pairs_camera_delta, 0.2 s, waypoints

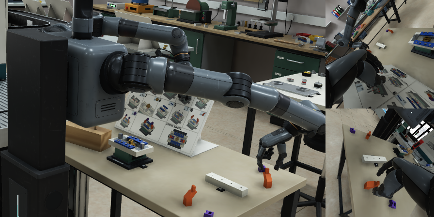R 363 195 1705, -9 95 30, -100 -8 -4, 22, tips 17 20 124, 26 73 125, 6 44 75, -13 41 67. L 78 -49 1970, -8 95 29, -44 -30 85, 19, tips 17 -29 123, 25 -64 125, 6 -64 125, -13 -41 67. Base. Camera 734, 8 -95 -29

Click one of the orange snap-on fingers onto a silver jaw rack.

R: position x=-2 y=+19 z=+6 rotation rx=-0.2 ry=+0.7 rz=-0.1 grip=-1 thumb thumb_x=+0 thumb_y=+0 thumb_z=+0 index index_x=+0 index_y=+0 index_z=+0 middle middle_x=+0 middle_y=+0 middle_z=+0 ring ring_x=+0 ring_y=+0 ring_z=+0 | L: position x=+0 y=+0 z=+0 rotation rx=+0.0 ry=-0.3 rz=-0.1 grip=+1 thumb thumb_x=+0 thumb_y=+0 thumb_z=+0 index index_x=+0 index_y=-1 index_z=+0 middle middle_x=+0 middle_y=+0 middle_z=+0 ring ring_x=+0 ring_y=+0 ring_z=+0 | base forward=+0 left=+0 turn_left=+0.0
